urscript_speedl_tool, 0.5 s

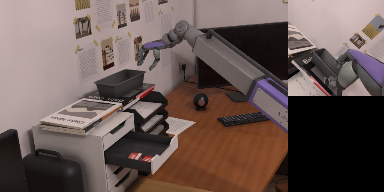R -19 410 1673, -34 94 11, -89 -35 28, 37, tips 15 22 122, 21 76 123, 4 72 123, -12 72 119, -28 74 108. Camera 846, -2 31 95, 100 6 0

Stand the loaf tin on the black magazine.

speedl(in_tool([0.000, -0.075, -0.045, 0.00, 0.00, 0.00]), a=5)
rq_move(160)
set_thumb([0.000, 0.000, 0.000])
set_index([0.000, -0.008, -0.001])
set_middle([0.000, 0.000, 0.000])
set_ring([0.000, 0.000, 0.000])
set_little([0.000, 0.000, 0.000])
